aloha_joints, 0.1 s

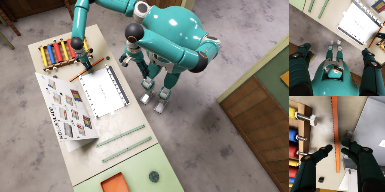R joints 94 92 -99 103 -80 66 130, 432 -425 48, 0 0 -100, 22 98 0, 22, tips 0 -20 146, 12 19 147, -12 19 147. L joints 130 33 -67 65 -65 112 -21, 439 -18 399, 0 0 -100, 0 -100 0, 126, tips 0 75 145, 12 -74 147, -12 -74 147. Torso joints 468. Base. Camera 843 251 1147, -37 -17 -91, -55 83 7
[2.277, 0.568, -1.173, 1.140, -1.139, 1.956, -0.366, 1.00, 0.000, 0.075, 0.145, 0.012, -0.074, 0.147, -0.012, -0.074, 0.147, 1.641, 1.600, -1.723, 1.790, -1.403, 1.159, 2.271, 0.17, 0.000, -0.020, 0.146, 0.012, 0.019, 0.147, -0.012, 0.019, 0.147, 0.468, 0.000, 0.000, 0.000]

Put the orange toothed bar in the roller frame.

[2.277, 0.568, -1.174, 1.140, -1.139, 1.955, -0.367, 1.00, 0.000, 0.075, 0.145, 0.012, -0.074, 0.147, -0.012, -0.074, 0.147, 1.632, 1.595, -1.724, 1.790, -1.409, 1.149, 2.274, 0.17, 0.000, -0.020, 0.146, 0.012, 0.019, 0.147, -0.012, 0.018, 0.147, 0.468, 0.000, 0.000, 0.000]
